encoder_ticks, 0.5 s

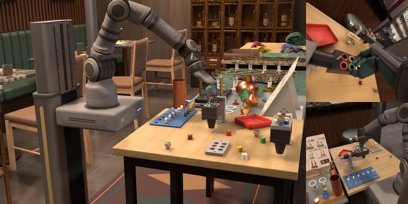R joints 20 20 43 115 -67 44 96, 501 68 117, 0 0 -100, 87 -50 0, 18, tips 13 24 104, 20 55 105, 6 54 105. Torso joints 519. Base. Camera 857 -1341 488, -38 89 -25, 92 38 -3
2280,2270,2532,3357,1290,2545,3140,18,13,24,104,20,55,105,6,54,105,519,0,0,2048

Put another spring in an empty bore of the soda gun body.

2209,2097,2614,3551,1387,2551,3279,21,13,23,104,20,56,105,6,56,105,519,0,0,2048
